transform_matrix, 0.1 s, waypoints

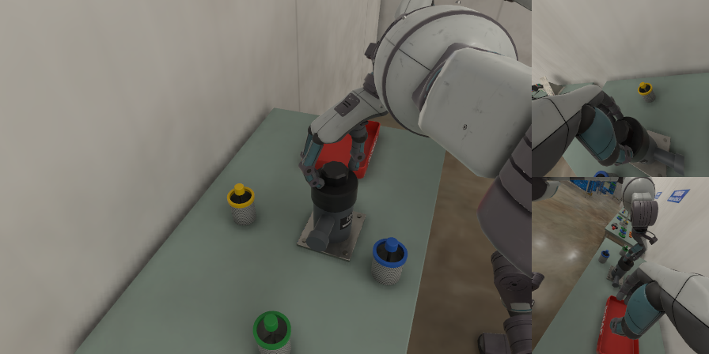R 516 -229 1044, 0 1 -100, 34 94 1, 40, tips 21 28 153, 30 88 155, 6 88 154. L 645 103 964, -1 1 -100, -82 -57 1, 61, tips 21 -17 153, 30 -98 155, 6 -99 155. Camera 593 670 1448, 25 -71 -66, -96 -25 -9
right matrix: -0.939 0.344 0.005 0.516 0.344 0.939 0.008 -0.229 -0.001 0.009 -1.000 1.044; gripper: 0.040; thumb: 0.021 0.028 0.153; index: 0.030 0.088 0.155; middle: 0.006 0.088 0.154
left matrix: 0.569 -0.822 -0.014 0.645 -0.822 -0.570 0.011 0.103 -0.017 0.005 -1.000 0.964; gripper: 0.061; thumb: 0.021 -0.017 0.153; index: 0.030 -0.098 0.155; middle: 0.006 -0.099 0.155

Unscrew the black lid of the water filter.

right matrix: -0.938 0.345 0.002 0.517 0.345 0.938 0.007 -0.228 0.001 0.007 -1.000 1.044; middle: 0.006 0.088 0.155
left matrix: 0.132 -0.991 -0.004 0.646 -0.991 -0.132 0.002 0.105 -0.002 0.004 -1.000 0.963; gripper: 0.060; thumb: 0.021 -0.018 0.153
